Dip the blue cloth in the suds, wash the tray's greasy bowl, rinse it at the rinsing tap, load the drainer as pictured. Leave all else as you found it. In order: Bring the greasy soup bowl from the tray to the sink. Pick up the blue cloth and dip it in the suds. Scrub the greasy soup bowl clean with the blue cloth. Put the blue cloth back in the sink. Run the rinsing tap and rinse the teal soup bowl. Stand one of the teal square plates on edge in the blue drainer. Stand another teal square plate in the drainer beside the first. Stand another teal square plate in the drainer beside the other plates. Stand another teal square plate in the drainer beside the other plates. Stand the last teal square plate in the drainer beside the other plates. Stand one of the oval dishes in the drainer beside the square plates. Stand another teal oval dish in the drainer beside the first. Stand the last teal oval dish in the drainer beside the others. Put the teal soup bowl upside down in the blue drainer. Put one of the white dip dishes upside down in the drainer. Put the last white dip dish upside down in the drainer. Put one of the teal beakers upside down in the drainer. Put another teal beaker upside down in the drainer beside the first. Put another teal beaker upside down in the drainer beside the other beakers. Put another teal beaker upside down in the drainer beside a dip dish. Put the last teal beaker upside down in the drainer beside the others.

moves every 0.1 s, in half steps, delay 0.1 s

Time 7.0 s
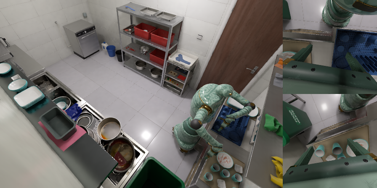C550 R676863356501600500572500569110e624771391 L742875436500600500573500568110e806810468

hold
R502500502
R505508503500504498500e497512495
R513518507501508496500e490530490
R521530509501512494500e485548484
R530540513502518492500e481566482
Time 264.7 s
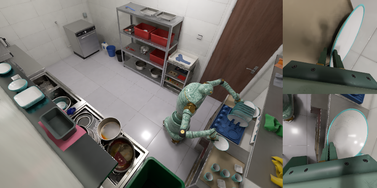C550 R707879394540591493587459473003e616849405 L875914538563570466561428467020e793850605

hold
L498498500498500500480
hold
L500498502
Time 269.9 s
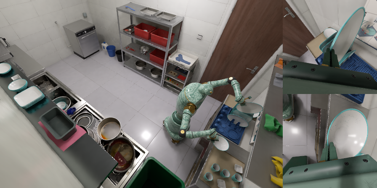C550 R707879394540591493587459473003e616850405 L809829489575560527500541409003e777790546

L430516444521512496500e443486424
L450540457519510496500e460502438
L479572473515508497500e492524453
L501594486511506498500
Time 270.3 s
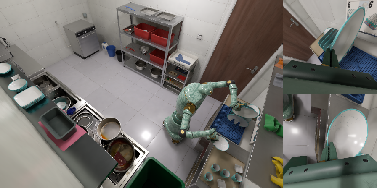C550 R707879394540591493587459473003e616849405 L798837479579554530494555416003e769790532

L512602492506504499500
L513598497506504499500
L509576498
L506550499502502498500
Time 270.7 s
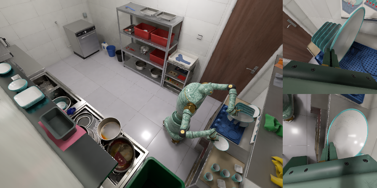C550 R707879394540591493587459473003e616849405 L801859478580552530492559419003e774801526

L502522500
hold
hold
hold
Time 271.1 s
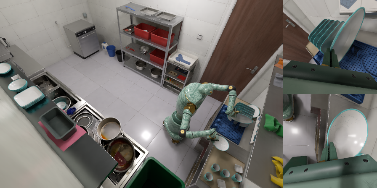C550 R707879394540591493587459473003e616849405 L801860478580552530492559420003e774803525

hold
L506502499503498505500
L513508499506498510500
L522520494511498515500
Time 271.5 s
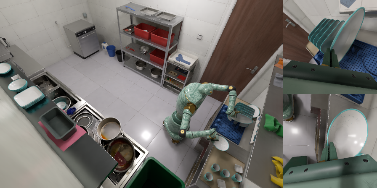C550 R707879394540591493587459473003e616849405 L802861477577555532490561421003e775804525

L526534491516498520500
L527548489519498525500
L525556489517498526500
L523558489515498528500
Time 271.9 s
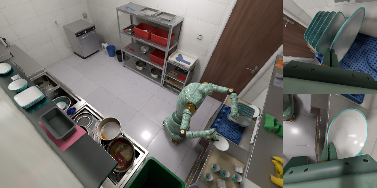C550 R707879394540591493587459473003e616849405 L808871475566563542480568429003e779816521

L520556492513500525500
L515548495510500521500
L513536499505500515500
L506522499502502509500
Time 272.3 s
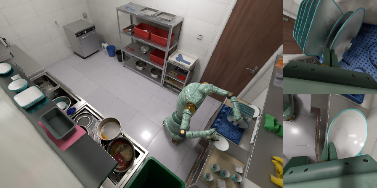C550 R707879394540591493587459473003e616849405 L812882474554570547469569435003e780827518

L503512503501502504517
L500504502500500502500
hold
hold
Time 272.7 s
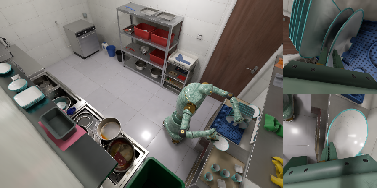C550 R707879394540591493587459473003e616849405 L812884474552571547467568435020e780828518

hold
hold
hold
L493490494
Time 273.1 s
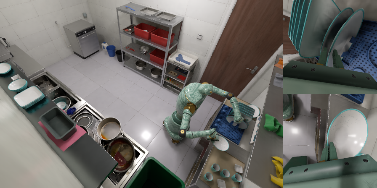C550 R707879394540591493587459473003e616849405 L812884474552571547467568435020e780828518

L486478489
L476462487498498500500
L471448492494496499500
L479438514488492499500
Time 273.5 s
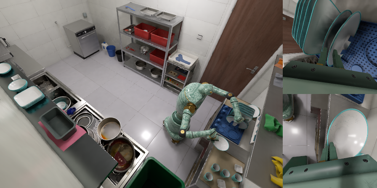C550 R707879394540591493587459473003e616849405 L807875471552572546468566432020e777823517

L491436541482488498500
L505438564476484497500
L518440578472480498500
L538448580467476499500
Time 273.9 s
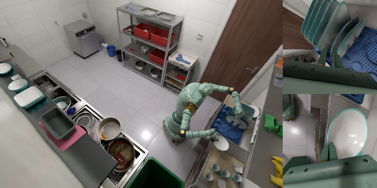C550 R707879394540591493587459473003e616849405 L809862485549579538479553418020e784809533

L553458577466474497500
L563464577464472496500
L568468574462472496500e536510610
L572470573462472496500
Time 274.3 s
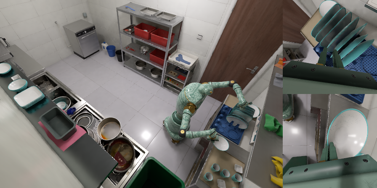C550 R707879394540591493587459473003e616849405 L821855498545585526495531405020e792807557

L574470573462472496500
L572468573462472496500
L572466575462472496500
L572466573462474494500
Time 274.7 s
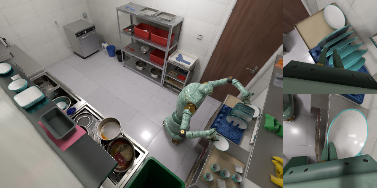C550 R707879394540591493587459473003e616849405 L839848516544590508519500402020e795811578

L573470571462474494500
L567488561464474494500
L563512548466476495503
L555546530468478495500
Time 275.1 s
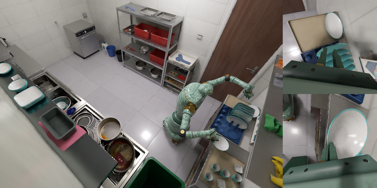C550 R707879395540591493587459473003e616849405 L853848527547588493536474410023e795819592

L548574516470478496500
L543592507472480496500
L542598505472482496500
L542600505472482496500e497542524
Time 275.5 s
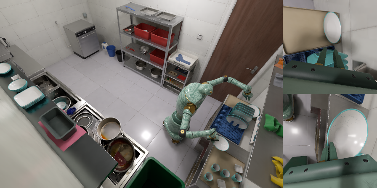C550 R707879394540591493587459473003e616849405 L862865529550585484546458422023e795830598

L542602503470480496500e499538516
L540600503470482496500
L540600503472482496500
L540602503472482496500
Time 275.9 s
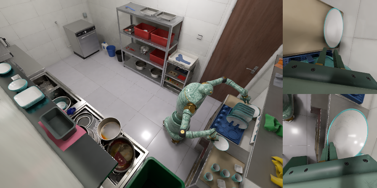C550 R707879395540591493587459473003e616849405 L872889530556579473556441442023e795838601

L540600503472482496500
L538594504473482494500
L534586503475484495500
L524568501480488498500
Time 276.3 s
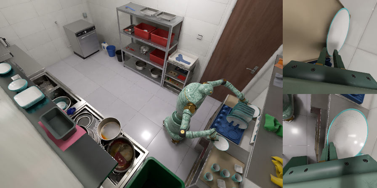C550 R707879394540591493587459473003e616849405 L880906531561572467560431460023e796847598

L515546499488492499500
L506522499494496499500
hold
hold
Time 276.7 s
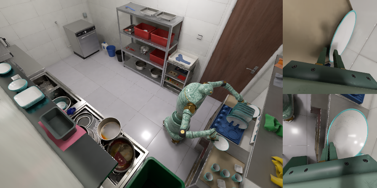C550 R707879394540591493587459473003e616849405 L882912531563569465561428466023e796850596

hold
hold
L504504499
L511508496
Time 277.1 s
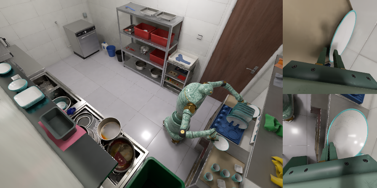C550 R707879395540591493587459473003e616849405 L882913531563569465561428466023e797850596

L516516493e507502475
L520520492
L522520491
L520520492
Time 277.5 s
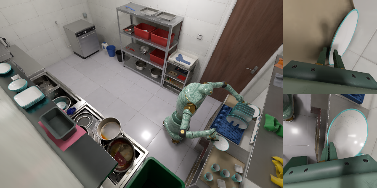C550 R707879394540591493587459473003e616850405 L887918529563570465561428466023e798852589

L516516491
L514512493
L511510494
L507508497
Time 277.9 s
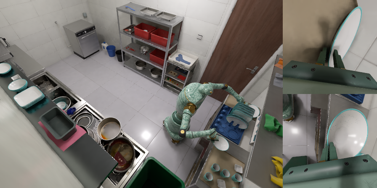C550 R707879395540591493587459473003e616849405 L889920528563570465561428466023e799854584

L504508499500500500477
hold
hold
hold
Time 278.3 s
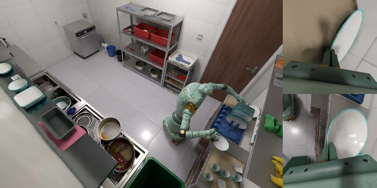C550 R707879395540591493587459473003e616850405 L890920527563569465561427468003e799855583

L498502500
L496492501
L496474501
L495448503
